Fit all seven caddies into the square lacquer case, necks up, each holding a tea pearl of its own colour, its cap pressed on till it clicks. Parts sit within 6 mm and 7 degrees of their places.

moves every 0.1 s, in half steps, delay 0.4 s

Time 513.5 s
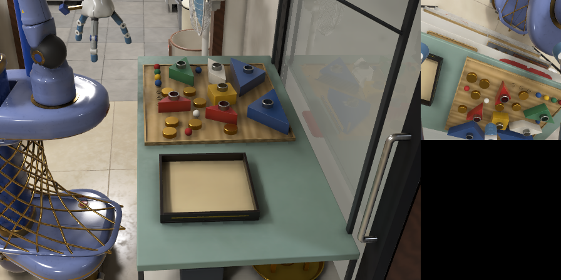C535 R427654586500600500504500600142t500418647i571541647m429541647e364601635

hold
R500498500t500506500i495497500m505497500
R500496500t500512500i490494500m510494500
Rt500511500i490494500m510494500
Rt500509499i491495499m509495499
Rt500506500i491495500m509495500
Rt500505500i490495500m510495500
Rt500506500i490494500m510494500
Rt500507500i490494500m510494500
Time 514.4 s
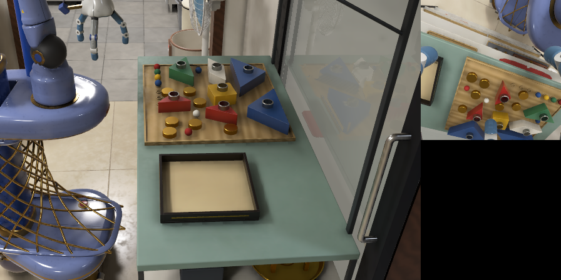C535 R427654587500600500504500600125t500429647i561535647m439535647e364601635

Rt500508500i490494500m510494500
R500492500t500508500i490494500m510494500e500492500
R500478500t500508500i490494500m510494500e500480500
R500464500t500508500i490494500m510494500e500466500
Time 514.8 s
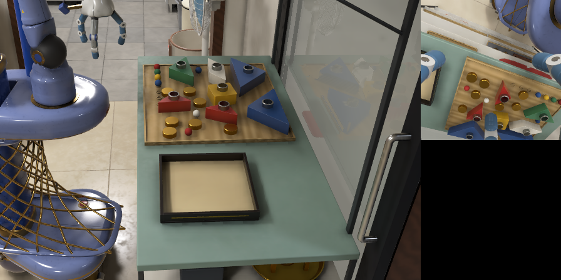C535 R427654587500600500504500600103t500437647i550529647m450529647e364601635

R500452500t500508500i495497500m505497500e502458499
R500446500t500511500i495497500m505497500e502456499
R500452500t500512500e502458499
R500458500t500501499i497498499m503498499e500458500
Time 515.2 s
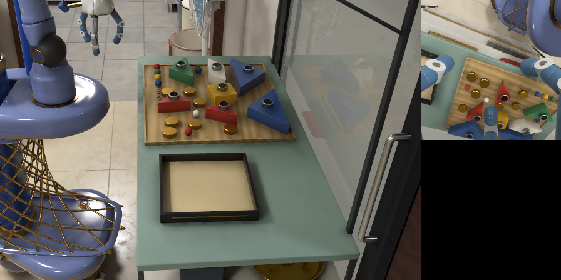C535 R427652587500600500504500600077t500447647i538522647m462522647e364599635

R500458500t500507499i489494497m511494497e500456500
R500456500t500514496i480489492m520489492e500456500
R500458500t500504501i502501501m498501501e500456500
R500458500t500499501e500456500
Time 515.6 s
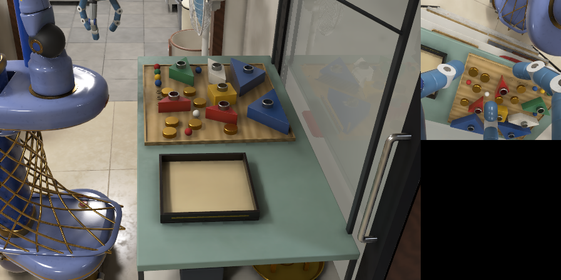C535 R427642587500600500504500600058t500460647i531518647m469518647e364590635

R500462500e500456500
R500470500e498458501
hold
hold
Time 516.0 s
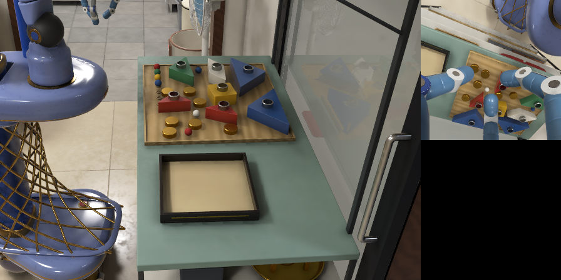C535 R427633587500600500504500600032t500470645i518511643m482511643e364581635

hold
hold
hold
B503499504
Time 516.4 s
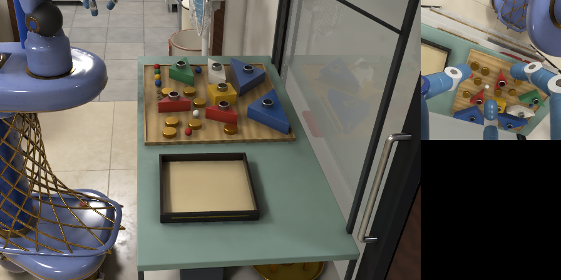C535 R427627587500600500504500600052t500466646i529517647m471517647e364573635

B511497517
B521495534
B529493545
B529493545
B522494535
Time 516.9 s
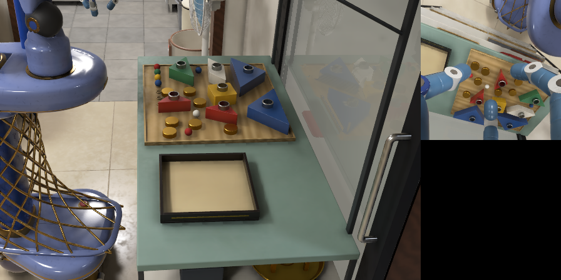C535 R428627587500600500503500600052t500466646i529517647m471517647e364574635

B511497518
hold
hold
hold
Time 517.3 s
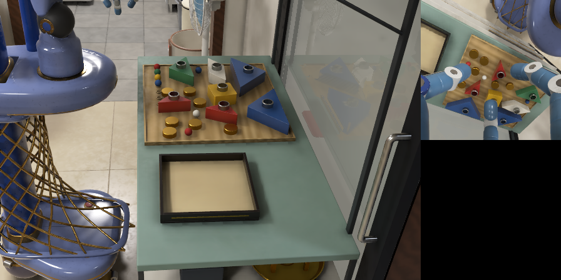C535 R443627591499600500492500600052t500466646i529517647m471517647e374574633

hold
R503500501
R509504503500504500500
R525514511498510501500
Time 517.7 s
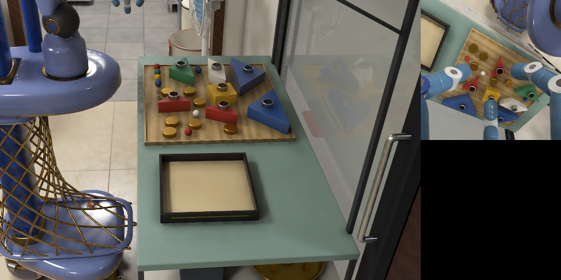C535 R447627593500600500489500599052t500466646i529517647m471517647e377574632

R542524520498516501500
R561536530498522501500
R575548542497528499500e544496485
R585558558497534499500e552498485
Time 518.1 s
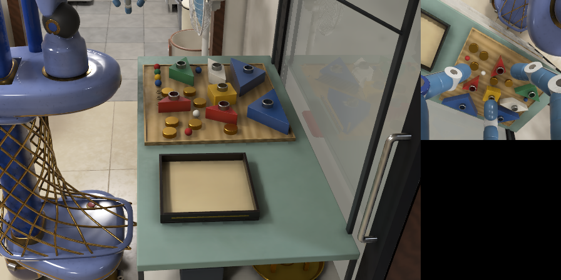C535 R448627594500600500490500600052t500466646i529517647m471517647e378574632

R589568576497540497500
R590580594497544497500
R586590613498548494500
R578598626500550494500
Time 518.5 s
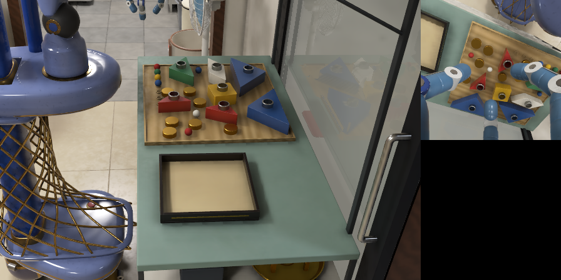C535 R460634599499600498505502600052t500466646i530517647m470517647e385573630

R563602637500550494500
R545604647503550495500e571516537
R527604651504550494500
R509604649504550494500
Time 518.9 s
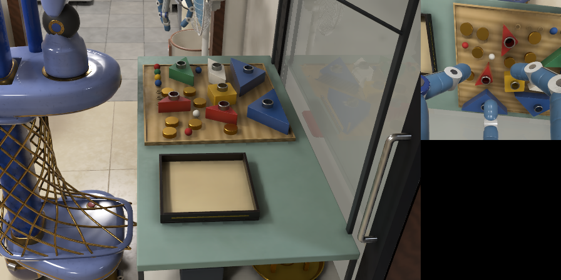C535 R478650618499600496536504593052t500466646i530517647m470517647e400573630

R494600639505546496500
R481590626506542498500
R472580611506538498500
R468568593506534498500
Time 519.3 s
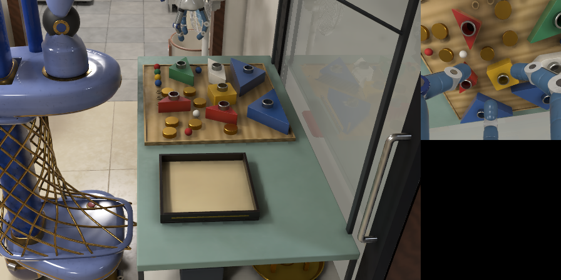C535 R488672647500600496566503575052t500466646i530517647m470517647e416577637

R470556573506526498500
R475540552504520501500e513512521
R483524531503512501500
R492510513
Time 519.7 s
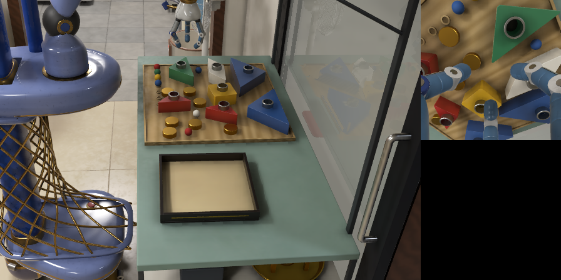C535 R486691674500600498586501551052t500466646i530517647m470517647e425582648

hold
R500500500502500499500
hold
hold
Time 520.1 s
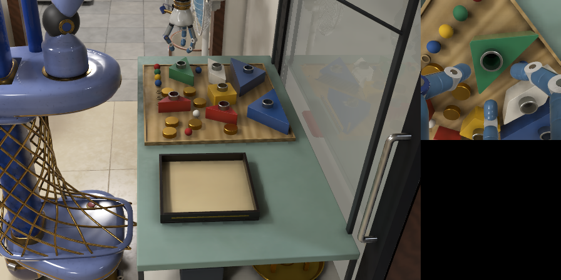C535 R481700685500600499593501537052t500466646i530517647m470517647e428585654

R502508499
R503520497
R503540497
R501556497
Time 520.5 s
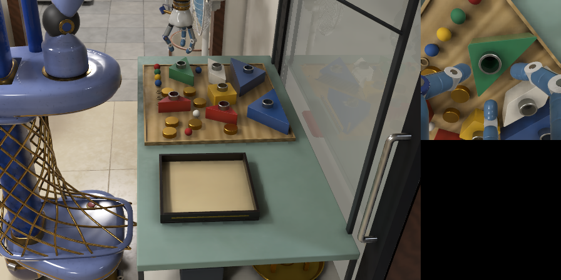C535 R480701686500600500593500536052t500466646i530517647m470517647e428585654

R499554498
R499542498499502498500
R499522498
R500508500
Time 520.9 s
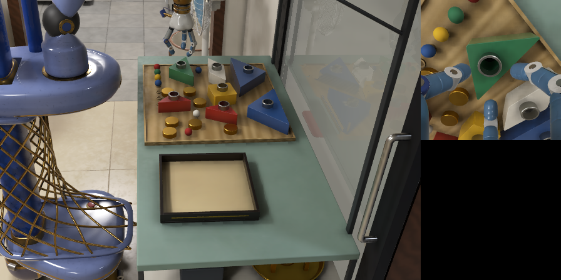C535 R481705686500600500593500537052t500466646i530517647m470517647e431587655

hold
hold
R500508500
R498516501501498502500t500502500i497499500m503498500
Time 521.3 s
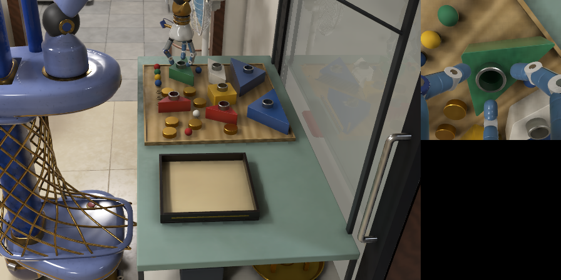C535 R481714685500600500593500536052t500466646i530517647m470517647e435590658

Rt500508500i492496500m508496500
Rt500511500i490495500m510495500
Rt500506498i491495497m509495497
Rt500500501i498499500m502499500
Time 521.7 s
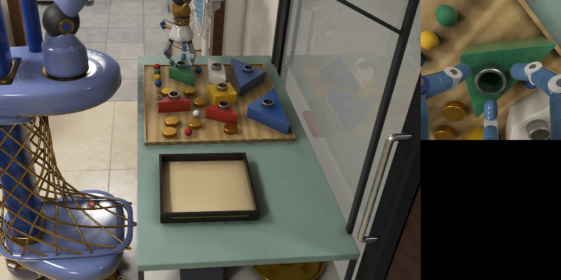C535 R481715685500600500593500536052t500466646i530517647m470517647e435591658

Rt500504499i494496498m506496498
Rt500515495i483490492m518490492
Rt500523489i472484482m529484482
Rt500523489i472484482m529484482
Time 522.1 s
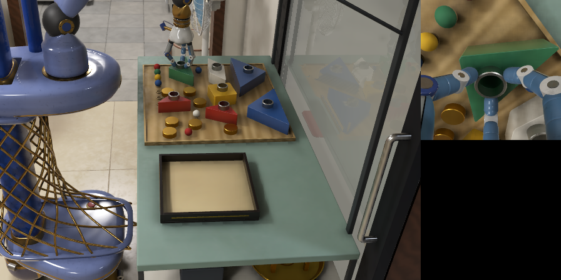C535 R481716686500600500593500537034t500474646i521512646m478513646e436592658

R500488500t500520490i474486484m526485484
R501472497t500514494i481490490m519489490
R501454489t500512495i484491492m517490491
R503442476500498500500
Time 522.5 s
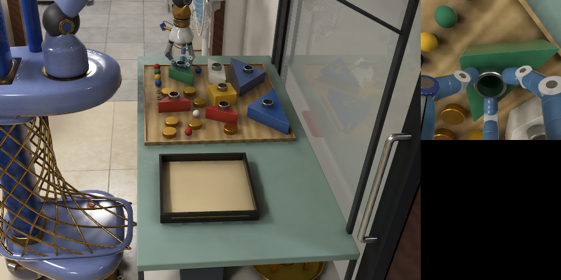C535 R481716686500600500593500537030t500476646i520511646m480512646e436592658

R503444446500494500500t500514494i482489490m519489490
R504452417500492500500t500516493i479488489m522488488
R503464396500490500500t500518492i477487487m524487486
R504472387500488500500
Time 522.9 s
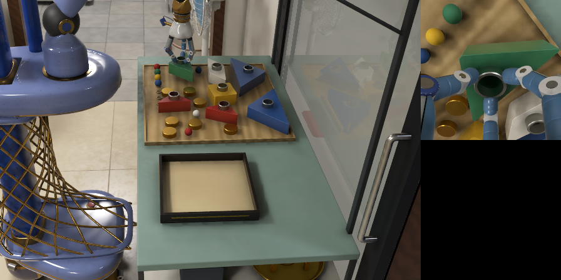C535 R481710684500600500593500537031t500476646i520512646m480512646e434589656

R504478385498486501500m523487487
R506482384498486501500i478487488
R506484384498486501500
R506488384498486501500
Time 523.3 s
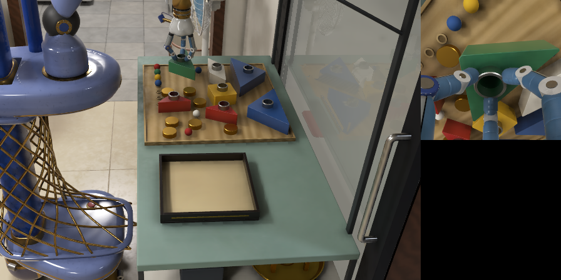C535 R481701666500600501590500543031t500476646i520511646m480511646e427583646

R505488382498486501500
R505490382498486501500
R506492384497486499500
R506492384499486498500
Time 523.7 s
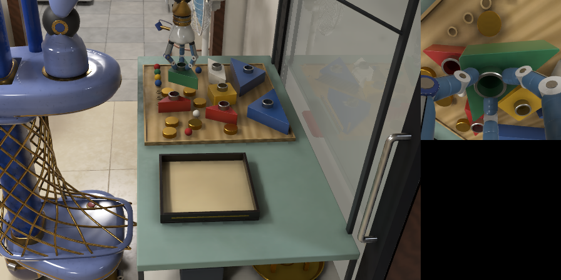C535 R482697642500600501586500552031t500476646i520511646m480511646e424580636

R503494383500486500500
R503494383498486501500
R504496385498486501500t500517493i478488488m523488487
R504496385497486499500
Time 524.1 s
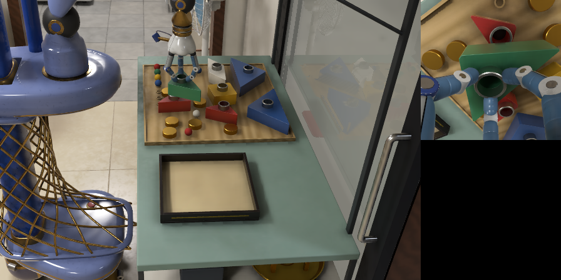C535 R484695618500600501580500560031t500476646i520511646m480511646e423579628

R505498382497486499500
R505498382498486501500
R506498384500486500500
R504500385499486498500
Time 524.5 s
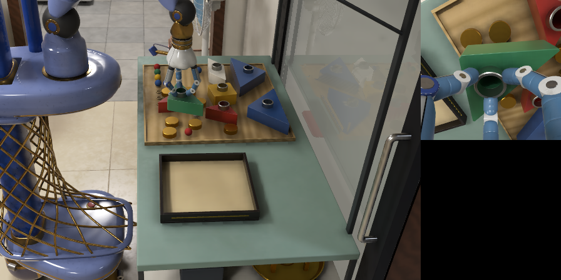C535 R484695594499600501573500568031t500476646i520512646m480512646e426581620

R503502383497486499500
R504502385497486499500
R506502384499486498500
R504502385499488498500
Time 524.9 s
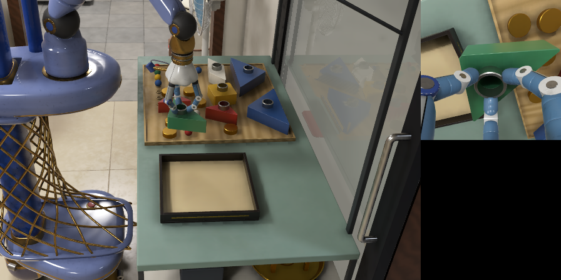C535 R485694570499600502565499576031t500476646i520512646m480512646e430586609

R504504385497488499500t500516493i479488489m522489488
R506506384497490499500
R506510384497492499500
R504512387
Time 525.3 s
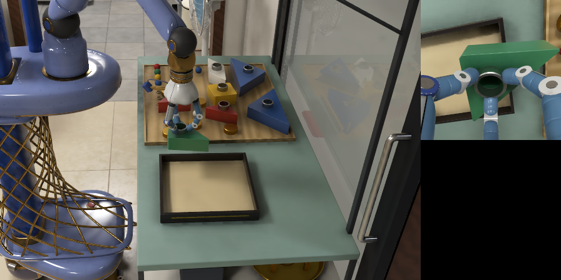C535 R486695545500600502557499582031t500476646i520512646m480512646e434594596

R505514395
R504514410
R503516438
R503516465
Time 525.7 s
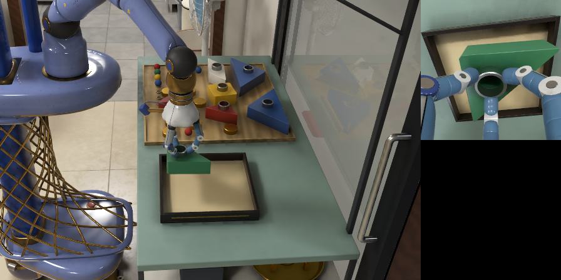C535 R487696521499600501551499586031t500476646i520512646m480512646e437607581

R504508486
R503502495500500500500
R500498500
hold
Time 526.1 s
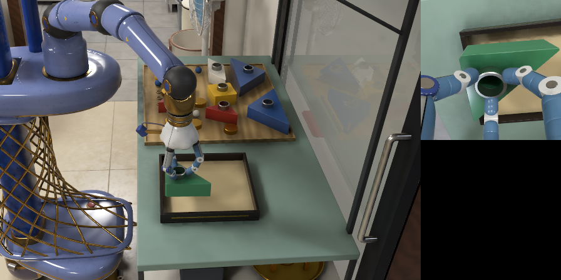C535 R487700505500600501551499586031t500476646i520512646m480512646e439626569

hold
hold
hold
R499498503498498501500
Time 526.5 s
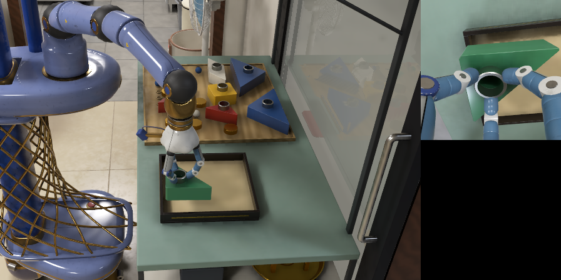C535 R488700503499600501551499586031t500476646i520512646m480512646e439631567

hold
R497502503497498499500
R497510503
R497518503500498500500
R499524503
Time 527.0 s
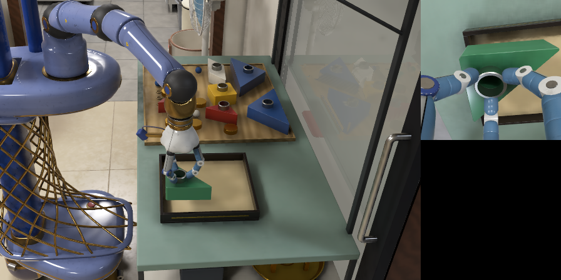C535 R488701504499600501551500586031t500476646i520512646m480512646e439630568

R500532500
R500536500
R497538499
R497536497
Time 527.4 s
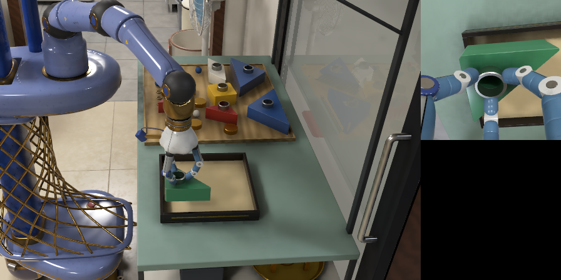C535 R487703504500600500550500587031t500476646i520512646m480512646e439628569

R496532495i478489489
R496526495
R497516497
R497508499
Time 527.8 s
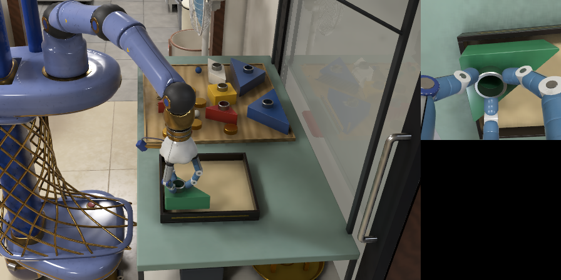C535 R487710504499600500549500587031t500476646i520512646m480512646e440630568

hold
R500500500
R500500500
hold
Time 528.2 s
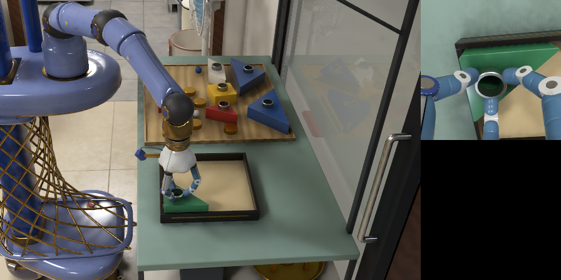C535 R486716503499600500549500587031t500476646i520512646m480512646e440633567

Rt500511495i483492492m517491492
R500502500t500504499i494497498m506497498
Rt500499500i501500500m499500500
Rt500499500i501501500m499501500
R500498500t500498500i501501500m499501500
R500488500t500498500i501501500m499501500
R499478504t500494500i505503500m495503500
R502470518i506503500m494503500
R506470536t500499500i503501500m497501500
R511476564t500495500i505503500m495502500
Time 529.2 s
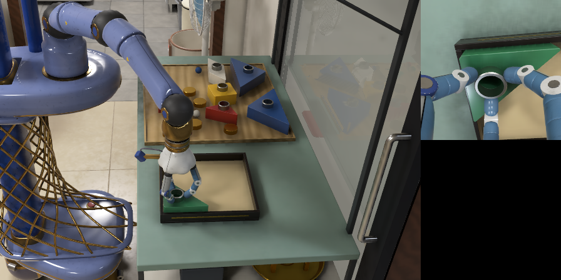C535 R486716503499600500550500587035t500474646i522513646m478513647e440634567

R515484588t500492500i507504500m493504500e510424556
R517488602
R518490610m496502500
R516492613
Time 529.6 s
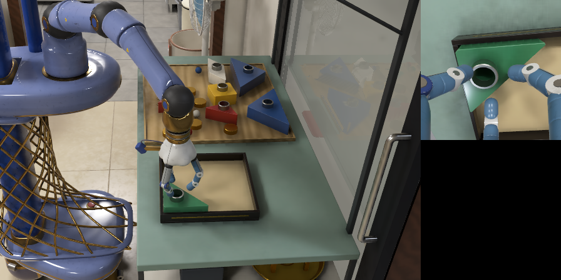C535 R487711507500600500550501587046t500469646i527516647m473516647e439627569

R516492613
R518492612
R518494612503502501500
R518496612
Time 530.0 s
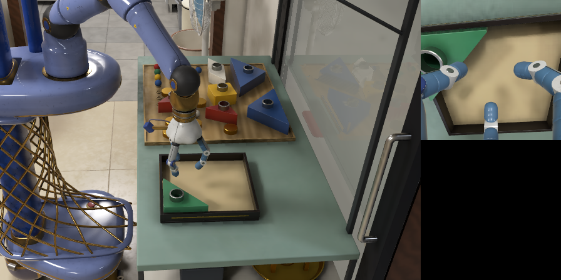C535 R490709527500600499550501587061t500461646i533519647m467519647e441611582

R516496613
R518494612
R518494612500500500500
R518496612
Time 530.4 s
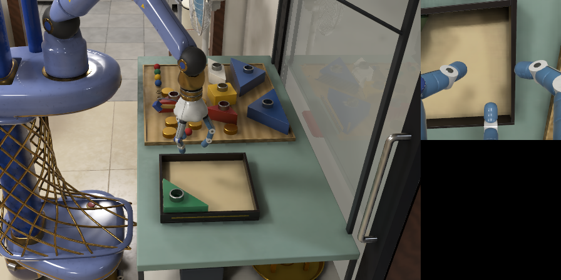C535 R493707550500600499550501586062t500461646i534520647m466519647e441601594

R516498613
R516498611503502501500
R518496612
R518498612
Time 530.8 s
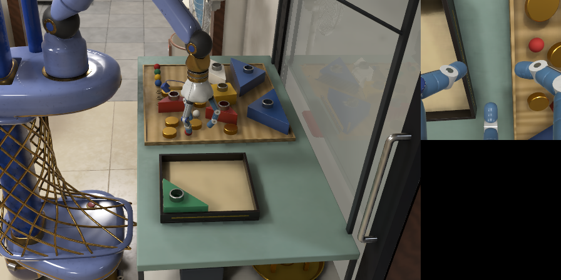C535 R497706574500600499551501586062t500461646i534520647m466519647e441595606

R516498613
R516498613
R516498611e508500554
R518500610
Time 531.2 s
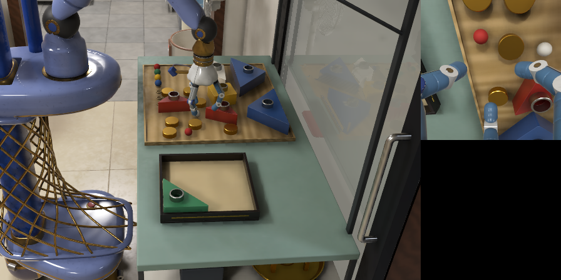C535 R501706597500600499551501586062t500461646i534520647m466519647e442592617

R518500612
R516502613502502499500
R516502613
R516502613
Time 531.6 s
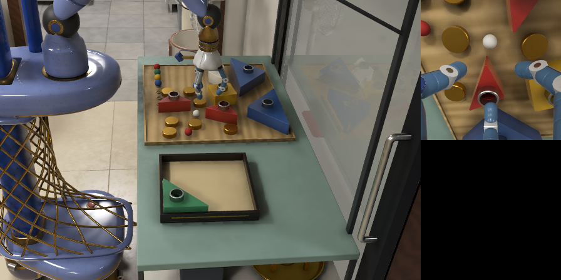C535 R504706620500600499551501586062t500461646i534520647m466519647e443591628

R516502613
R516504611
R518506610
R517510608
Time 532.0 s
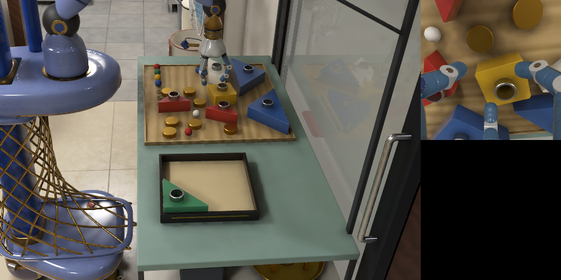C535 R508706644500600499552501585062t500461646i534520647m466519647e445593638

R515514601
R511520578
R507528552
R504532526
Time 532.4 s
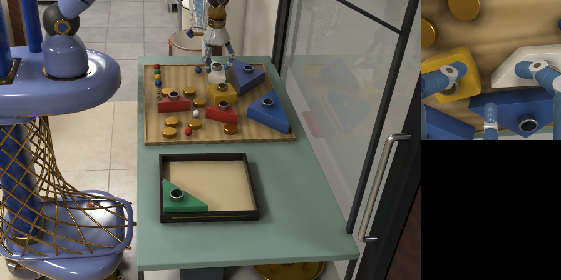C535 R512707667500600499552501585062t500461646i534520647m466519647e448598649

R501528508
R500516500
hold
hold
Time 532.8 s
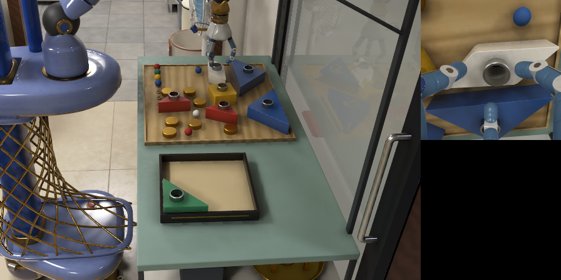C535 R514711684500600499552501585062t500461646i534520647m466519647e451605658

hold
R500504500500502500500
R497508499t500502500i498499500m503499500
R497508499t500508500i493496500m508496500
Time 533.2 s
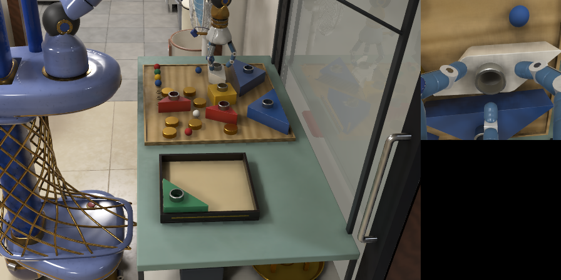C535 R515715685500600500552500585062t500461646i534520647m466519647e453607659

Rt500511500i490494500m511494500
Rt500511500i490494500m511494500
Rt500502500i497498499m503498499
Rt500510497i487492495m513492494
Rt500504500i496498500m503498500
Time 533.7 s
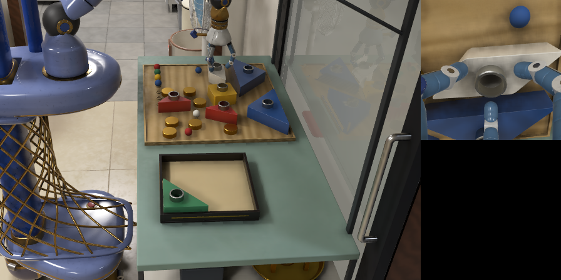C535 R514716685500600500553500585056t500464646i532518647m469518647e453607659

Rt500499501i501501501m499500501
Rt500508497i489494495m511493495
Rt500518491i477487486m524486486
R500498500t500523488i472484482m529484481
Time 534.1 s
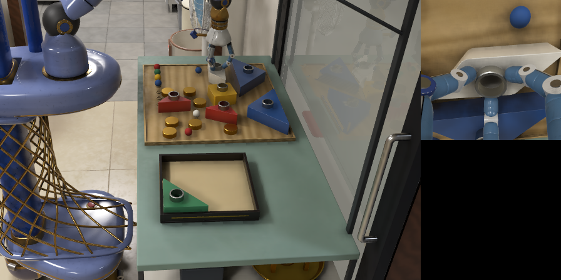C535 R514716685500600500553500585035t500474646i522513645m479512646e453608659

R500486500i472484483
R499472498t500522489i472484483
R497452492m527483482
R496436480
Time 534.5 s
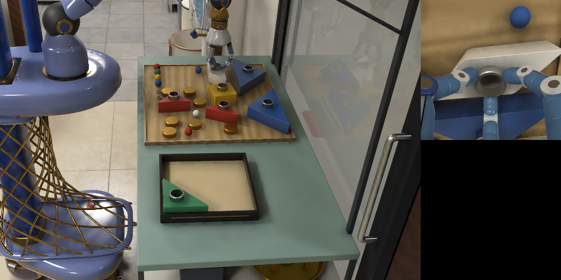C535 R514716685500600500553500585032t500475646i521512645m480511646e453608659

R491434453
R485444423
R480458401
R479468393501498502500
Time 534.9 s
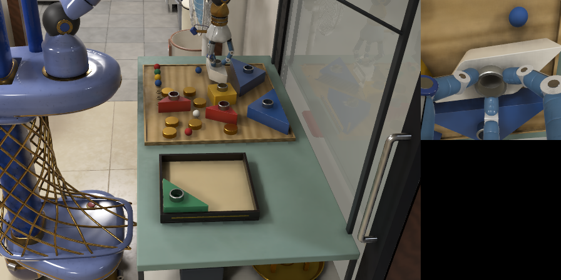C535 R514711684500600500553500585030t500476645i521511645m481512645e451605658

R478476389
R477482387
R477488386e476476460
R477492386498498501500i471485482
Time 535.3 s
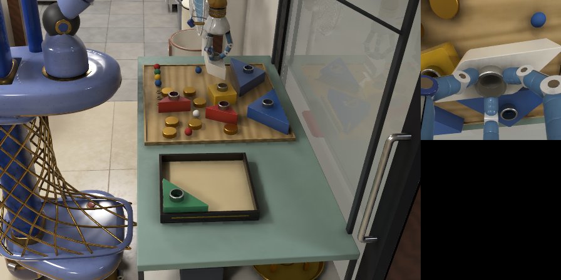C535 R511700670501600500553500585030t500476645i521511645m481512645e445595649

R477494387
R477494387
R477496387
R477498387
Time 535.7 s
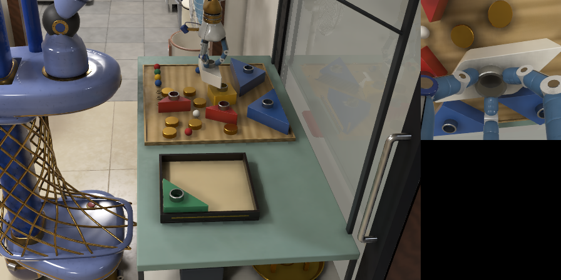C535 R506696647500600501552499585030t500476645i521511645m481512645e439589638

R477500386
R477500386498498501500
R477500386
R477502387
